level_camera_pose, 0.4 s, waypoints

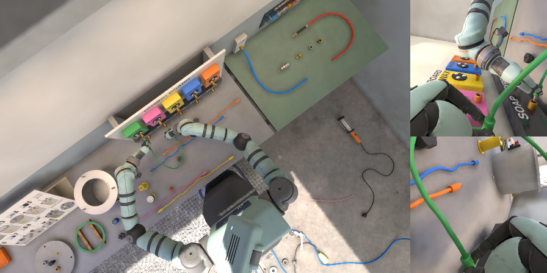R -224 1261 108, -29 89 36, -78 0 -63, 3, tips 12 28 104, 14 48 105, 5 38 52. L -319 1131 39, -10 78 62, -78 32 -53, 2, tips 11 -29 105, 14 -48 106, 6 -38 53. Base. Camera 1323, -1 100 6, 100 1 0
R444815277471589536422500437003t500500500i500500500m500500500 L420783260490578562422532447002t500500500i500500500m500500500 B500500500

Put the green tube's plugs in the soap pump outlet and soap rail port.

R444815277471589536422500438000t503511497i501490497 L420783261490578562422532447000t504486496i502511496
